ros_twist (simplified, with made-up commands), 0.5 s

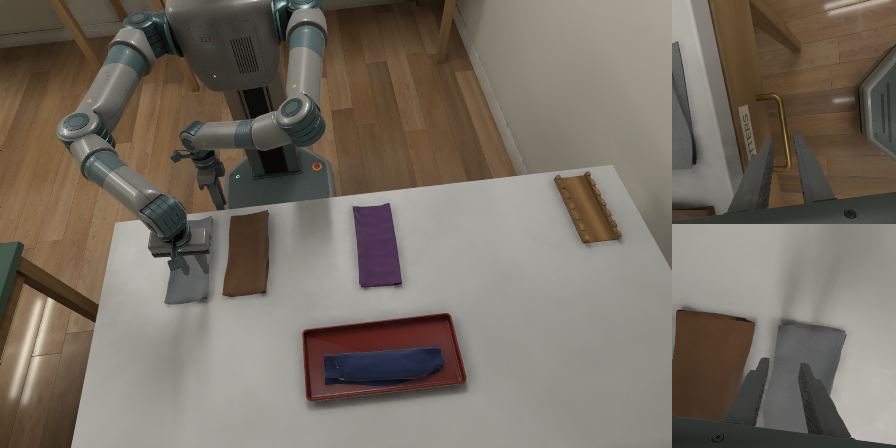R 758 -126 953, 0 -9 -100, -2 -100 9, 38. L 470 -107 815, 26 0 -97, -97 1 -26, 26. Base. Camera 1259 242 1934, -51 1 -86, 11 99 -6

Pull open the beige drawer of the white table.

right_twist: {linear: {x: 0.001, y: 0.000, z: -0.001}, angular: {x: 0.00, y: 0.00, z: 0.00}}
right_gripper: {position: 0.038}
left_twist: {linear: {x: 0.020, y: 0.000, z: -0.077}, angular: {x: 0.00, y: 0.00, z: 0.00}}
left_gripper: {position: 0.026}
cmd_vel: {linear: {x: 0.000, y: 0.000}, angular: {z: 0.000}}
